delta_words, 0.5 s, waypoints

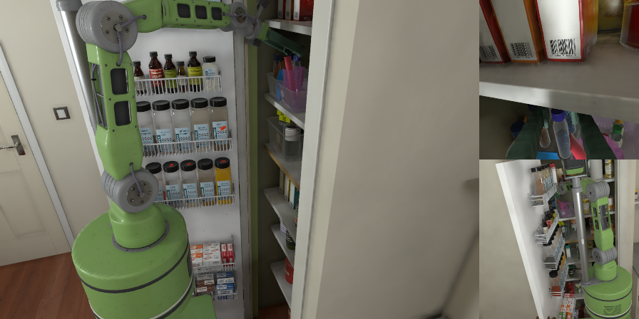R 198 184 1212, 70 40 59, 64 0 -76, 39. Camera 889, -1 47 88, 100 3 0

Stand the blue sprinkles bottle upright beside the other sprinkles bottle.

R left 65 up 26 near 84 tipaway 1 cw 5
